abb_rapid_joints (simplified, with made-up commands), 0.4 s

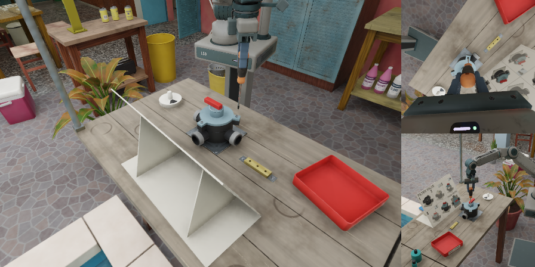R joints -12 47 42 61 -30 82 -75, 589 340 293, 0 0 -100, 83 55 0, 30. Torso joints 593. Camera 1201 612 581, -63 -44 -65, -55 83 -3
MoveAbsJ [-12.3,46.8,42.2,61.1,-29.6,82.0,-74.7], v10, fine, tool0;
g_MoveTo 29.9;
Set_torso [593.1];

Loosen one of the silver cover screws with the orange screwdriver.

MoveAbsJ [-17.4,44.1,30.8,61.2,-21.5,80.0,-21.3], v150, fine, tool0;
g_MoveTo 20.2;
